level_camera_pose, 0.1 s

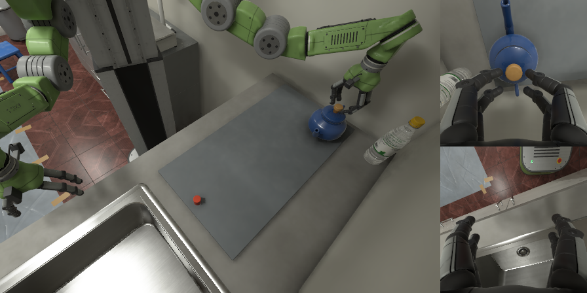R -429 566 203, 0 100 0, 91 0 40, 126, tips 18 -74 147, 18 74 147, -18 74 147, -18 -74 147. L 454 505 531, 0 100 0, -56 0 83, 37, tips 18 27 146, 18 -26 146, -18 -26 147, -18 26 147. Base. Camera 652, 4 83 56, 100 -5 0
R393642301500600500591500540126t500500500i500500500m500500500r500500500 L614626383500600500444500583037t500500500i500500500m500500500r500500500 B500500500

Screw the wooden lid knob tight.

L612626384500600500411500546037m500500499r500500499
